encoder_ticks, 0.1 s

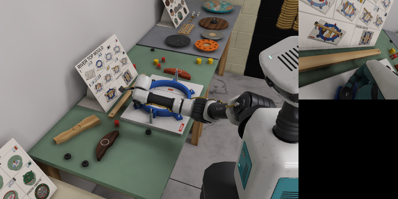R joints 22 46 68 11 -73 58, 445 -666 48, 0 1 -100, 33 -94 -1, 11, tips 9 28 124, 15 64 125, 7 45 63, -10 43 56, -22 42 51. Torso joints 371. Base. Camera 304 477 970, 5 -79 -61, -100 -6 -1
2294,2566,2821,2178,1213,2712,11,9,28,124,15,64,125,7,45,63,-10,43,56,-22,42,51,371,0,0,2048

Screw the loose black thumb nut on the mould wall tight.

2296,2565,2822,2173,1205,2718,0,10,29,123,17,63,125,7,45,63,-11,43,55,-21,41,52,371,0,0,2048
